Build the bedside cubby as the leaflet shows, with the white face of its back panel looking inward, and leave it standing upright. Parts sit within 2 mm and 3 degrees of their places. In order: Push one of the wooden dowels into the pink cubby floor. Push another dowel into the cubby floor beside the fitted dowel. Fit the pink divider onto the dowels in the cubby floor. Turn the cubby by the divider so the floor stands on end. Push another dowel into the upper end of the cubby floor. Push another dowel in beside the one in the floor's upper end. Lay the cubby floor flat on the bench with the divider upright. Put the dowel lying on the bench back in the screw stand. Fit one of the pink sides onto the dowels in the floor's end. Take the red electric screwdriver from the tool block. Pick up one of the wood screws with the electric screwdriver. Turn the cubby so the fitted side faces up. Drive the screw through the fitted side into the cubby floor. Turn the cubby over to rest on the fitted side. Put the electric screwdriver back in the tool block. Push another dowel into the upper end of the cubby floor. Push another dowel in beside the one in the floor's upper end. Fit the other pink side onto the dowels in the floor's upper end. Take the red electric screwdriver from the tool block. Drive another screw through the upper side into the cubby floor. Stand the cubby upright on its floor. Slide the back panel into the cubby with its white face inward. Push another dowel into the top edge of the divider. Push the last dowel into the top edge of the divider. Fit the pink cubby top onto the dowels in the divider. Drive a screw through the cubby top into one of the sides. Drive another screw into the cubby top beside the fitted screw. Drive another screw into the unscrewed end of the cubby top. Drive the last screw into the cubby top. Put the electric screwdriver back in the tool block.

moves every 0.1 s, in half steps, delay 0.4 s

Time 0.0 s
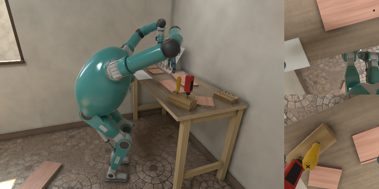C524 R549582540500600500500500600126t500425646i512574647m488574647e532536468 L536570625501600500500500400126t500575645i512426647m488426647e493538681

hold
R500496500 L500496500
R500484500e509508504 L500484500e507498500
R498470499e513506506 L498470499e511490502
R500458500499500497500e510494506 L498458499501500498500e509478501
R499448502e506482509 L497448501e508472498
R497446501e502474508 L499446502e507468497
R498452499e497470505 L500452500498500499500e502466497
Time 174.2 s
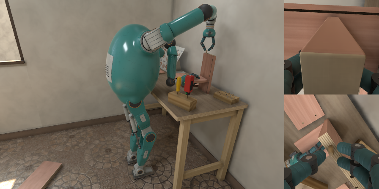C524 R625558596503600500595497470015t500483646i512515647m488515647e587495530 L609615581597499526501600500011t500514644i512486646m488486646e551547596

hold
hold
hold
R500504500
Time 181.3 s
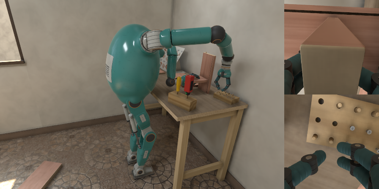C524 R642620543500600500572500431015t500483646i512515647m488515647e597522497 L609615581596499526501600500011t500514644i512486646m488486646e551547596

R502518501
hold
hold
hold
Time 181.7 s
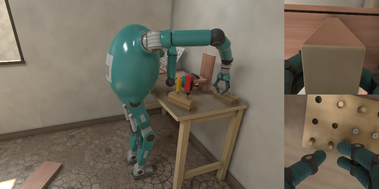C524 R642629543500600499572499431015t500483646i512515647m488515647e598528499 L609615581596499526501600500011t500514644i512486646m488486646e551547596

hold
Rt500506500i500494500m500495500
R499500502
Rt500506500i500494500m500494500
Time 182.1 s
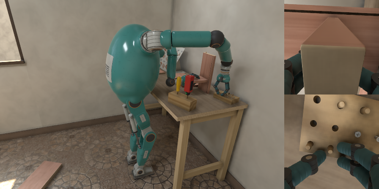C524 R642629544500600500572499431014t500484646i512515647m488515647e598528499 L609615581596499526501600500011t500514644i512486646m488486646e551547596

R499500502t500506500i500494500m500494500
Rt500506500i500494500m500494500
Rt500502499i500497499m500499499
Rt500504497i500495497m500498498
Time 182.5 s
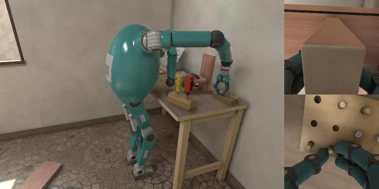C524 R642629544500600500572499431004t500489646i512510647m488511647e598528499 L609615581596499526501600500011t500514644i512486646m488486646e551547596

Rt500506496i500493496m500497498
hold
R500498500t500507497i500491496m500496498
R500490500t500511495i500488495m500494497e499488504
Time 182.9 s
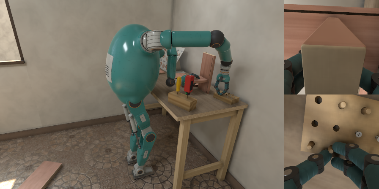C524 R641629544500600500572499431000t500491646i512509648m488506646e598528499 L609615581596499526501600500011t500513644i512486646m488486646e551548596

R500478500t500513494i500486494m500493497e499480502
R499468502
R499462502t500508496i500494497m500495498
R506440511500502500500t500509496i500494498m500494498
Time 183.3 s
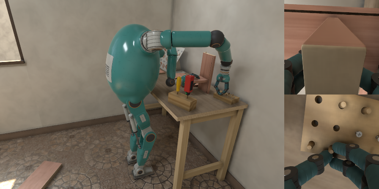C524 R641629544500600500572499431000t500493645i512509647m488503644e598527500 L609615581596499526501600500011t500514644i512486646m488486646e551547596

R509422521499506502500t500510495i500493497m500493497
R512406530499508502500
R513396537500508500500t500510495m500492497e494450521
R510392540500508500500e492448527
